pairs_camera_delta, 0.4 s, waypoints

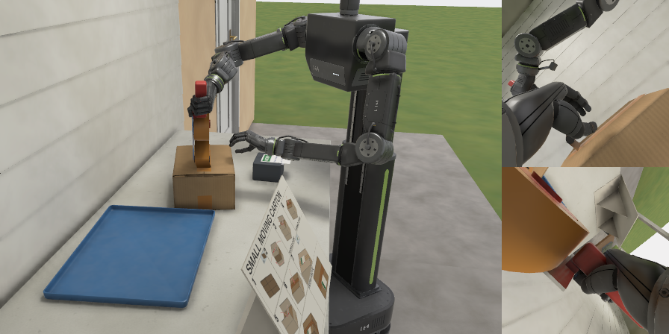R -196 -172 1357, -88 35 -33, 47 75 -46, 0, tips 30 50 89, 16 27 65, 4 25 64, -7 22 63, -18 25 64. L -54 -72 1585, -84 41 36, 51 83 24, 20, tips 13 -23 104, 17 -55 105, 3 -55 105, -11 -56 102, -23 -58 92. Base. Camera 746, 1 -92 -40

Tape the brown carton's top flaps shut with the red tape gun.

R: position x=+2 y=-7 z=+20 rotation rx=+1.2 ry=+0.2 rz=-0.4 thumb thumb_x=-1 thumb_y=+12 thumb_z=-7 index index_x=+1 index_y=+12 index_z=-21 middle middle_x=+1 middle_y=+11 middle_z=-18 ring ring_x=-1 ring_y=+12 ring_z=-25 little little_x=+0 little_y=+8 little_z=-27 | L: position x=+2 y=-8 z=+20 rotation rx=-0.2 ry=+0.2 rz=-0.3 grip=+1 thumb thumb_x=+0 thumb_y=+0 thumb_z=+0 index index_x=+0 index_y=+0 index_z=+0 middle middle_x=+0 middle_y=+0 middle_z=+0 ring ring_x=+0 ring_y=+0 ring_z=+0 little little_x=+0 little_y=+0 little_z=+0 | base forward=+11 left=+17 turn_left=-0.2
